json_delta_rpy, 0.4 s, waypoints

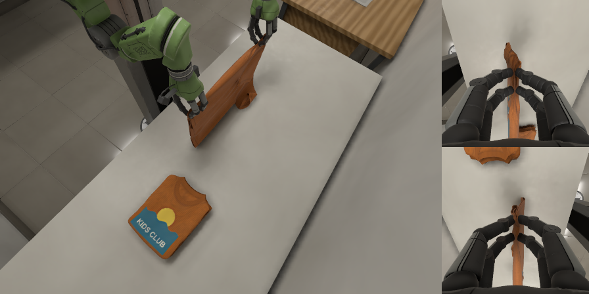R 359 -200 1058, 18 0 -98, -98 0 -18, 0, tips 18 -6 147, 18 11 147, -18 9 147, -18 -8 147. L 359 205 1058, 17 0 -98, 98 0 17, 1, tips 18 6 147, 18 -11 146, -18 -9 147, -18 8 147. Base. Camera 600 -449 1622, -16 34 -93, 80 60 8

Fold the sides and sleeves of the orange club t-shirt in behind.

{"right": {"position": {"x": 30.4, "y": -0.7, "z": 32.9}, "rotation": {"roll": 0.0, "pitch": -5.1, "yaw": 0.0}, "thumb": {"thumb_x": 0.1, "thumb_y": 27.1, "thumb_z": -17.6}, "index": {"index_x": 0.0, "index_y": -38.6, "index_z": -25.7}, "middle": {"middle_x": 0.0, "middle_y": -38.7, "middle_z": -26.6}, "ring": {"ring_x": 0.0, "ring_y": 39.6, "ring_z": -27.7}}, "left": {"position": {"x": 30.3, "y": -0.4, "z": 31.8}, "rotation": {"roll": 0.0, "pitch": -5.3, "yaw": 0.0}, "grip": 0.00, "thumb": {"thumb_x": 0.0, "thumb_y": -27.5, "thumb_z": -17.8}, "index": {"index_x": 0.0, "index_y": 38.2, "index_z": -24.7}, "middle": {"middle_x": 0.0, "middle_y": 38.4, "middle_z": -25.4}, "ring": {"ring_x": 0.0, "ring_y": -37.5, "ring_z": -26.6}}, "base": {"forward": 0.1, "left": 0.0, "turn_left": 0.0}}
